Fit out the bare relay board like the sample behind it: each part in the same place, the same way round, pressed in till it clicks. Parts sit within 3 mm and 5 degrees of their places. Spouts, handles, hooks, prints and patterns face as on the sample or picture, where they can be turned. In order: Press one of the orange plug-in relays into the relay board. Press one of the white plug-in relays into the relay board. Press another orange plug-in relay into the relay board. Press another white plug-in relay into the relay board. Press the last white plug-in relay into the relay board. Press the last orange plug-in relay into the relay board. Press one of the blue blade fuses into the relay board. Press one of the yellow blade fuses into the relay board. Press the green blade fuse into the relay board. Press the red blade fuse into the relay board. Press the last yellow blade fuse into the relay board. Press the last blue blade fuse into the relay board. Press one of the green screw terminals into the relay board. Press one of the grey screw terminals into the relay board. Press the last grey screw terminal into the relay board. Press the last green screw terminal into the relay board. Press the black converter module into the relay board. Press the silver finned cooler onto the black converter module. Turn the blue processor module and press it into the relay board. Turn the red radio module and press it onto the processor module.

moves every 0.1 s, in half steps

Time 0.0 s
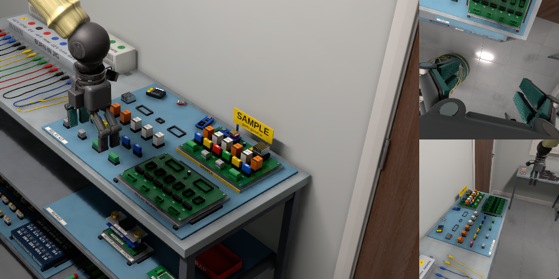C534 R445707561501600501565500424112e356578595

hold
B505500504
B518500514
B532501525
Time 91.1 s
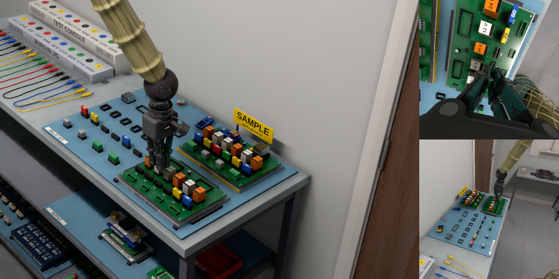C534 R482757607500600501428500431008e417599592

R535510443e528516459
R522518461
R511520482
R503516497
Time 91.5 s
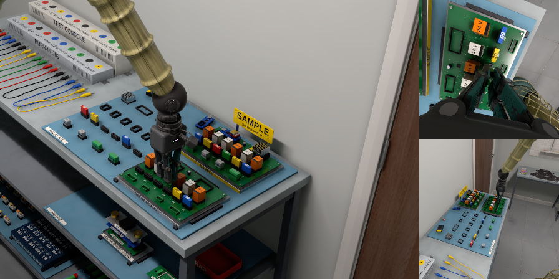C534 R486761600500600500428500431008e423602585

R499510503
R496506501500502500500
hold
hold
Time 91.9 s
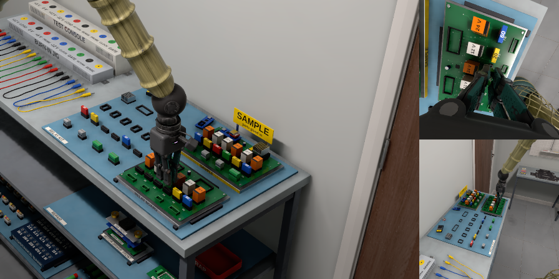C534 R486762600500600500427500432008e423603586

hold
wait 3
R499498503
hold
hold
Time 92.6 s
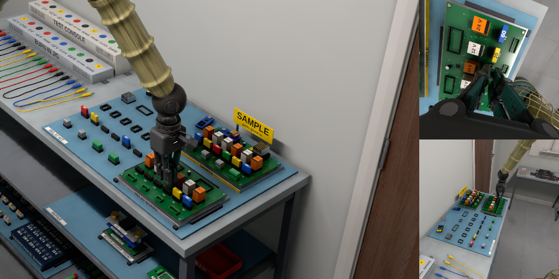C534 R486762601500600500427500432008e423603586

hold
R500512500
R498524501
R499522503
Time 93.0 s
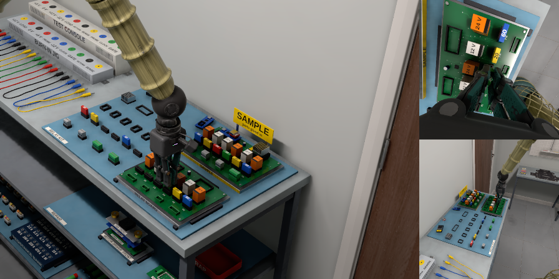C534 R486764601500600500427500431008e425605586

R500510506
R495506504
R494506500
R497506497
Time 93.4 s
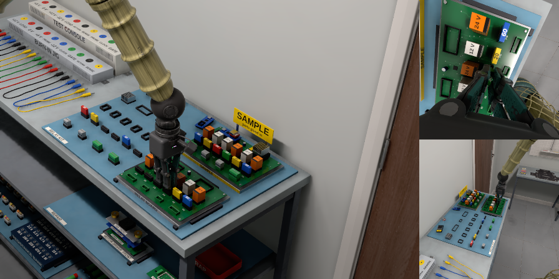C534 R486765600501600500427501432008e425605587

R500506494
R504508499
R505508502
R501518504
